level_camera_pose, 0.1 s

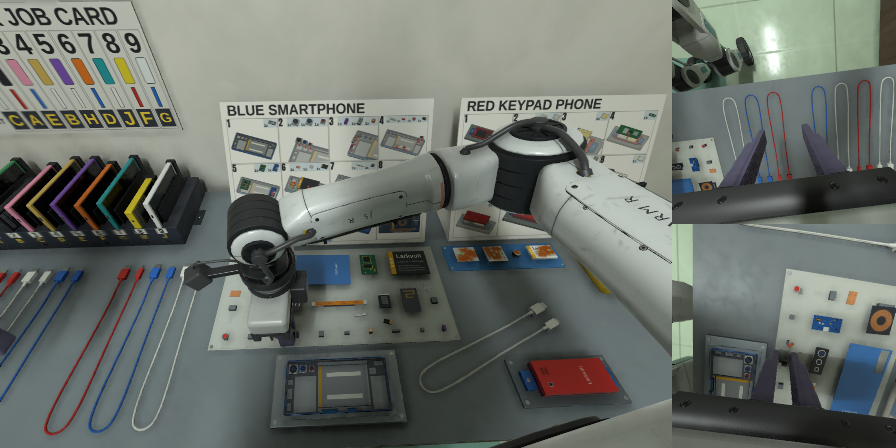R -83 498 219, 1 100 0, -4 0 100, 18. L -437 356 141, 0 100 0, -100 0 -6, 60. Base. Camera 522, 0 73 69, 100 0 0
R479625305501600500496500600018 L391589285500600500400500494060 B500500500

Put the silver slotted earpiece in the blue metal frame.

R479625305501600500495500600018
